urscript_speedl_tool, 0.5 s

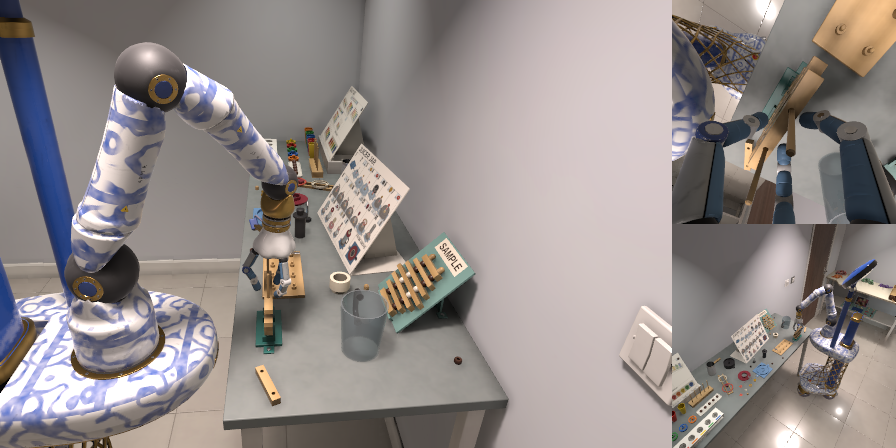R -116 579 827, -8 100 -2, 99 8 15, 41, tips 0 -29 147, 25 14 146, -25 14 147. Base. Camera 701, 2 45 89, 100 -5 0

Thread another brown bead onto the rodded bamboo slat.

speedl(in_tool([0.009, -0.017, -0.168, 0.00, 0.00, 0.00]), a=5)
rq_move(180)
set_thumb([0.000, 0.000, 0.000])
set_index([0.000, 0.000, 0.000])
set_middle([0.000, 0.000, 0.000])
set_base([0.000, 0.000, 0.000])
